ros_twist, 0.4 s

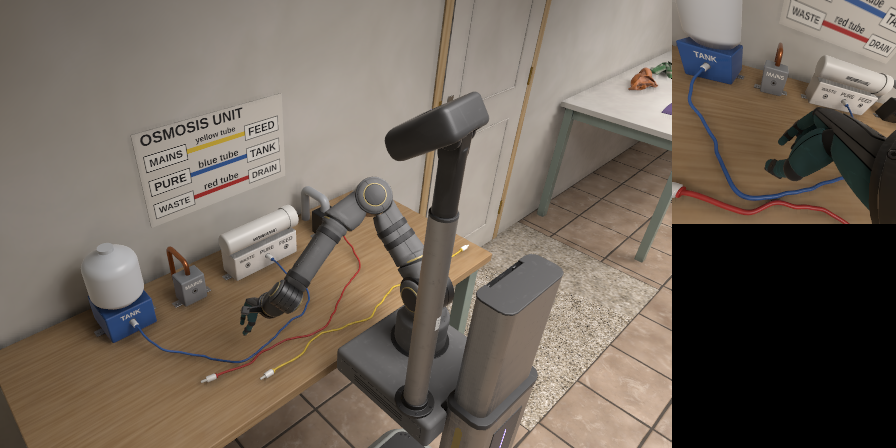R 384 322 84, 15 41 -90, 92 -39 -3, 15, tips 13 20 104, 13 58 105, 5 36 62. Base. Camera -493 802 1074, 61 -56 -56, -66 -75 2

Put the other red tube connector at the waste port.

twist: {linear: {x: -0.059, y: 0.171, z: -0.041}, angular: {x: -0.02, y: -0.05, z: 0.41}}
gripper: {position: 0.015}
thumb: {thumb_x: 0.000, thumb_y: 0.000, thumb_z: 0.000}
index: {index_x: 0.000, index_y: 0.000, index_z: 0.000}
middle: {middle_x: 0.000, middle_y: 0.000, middle_z: 0.000}
cmd_vel: {linear: {x: 0.000, y: 0.000}, angular: {z: 0.000}}
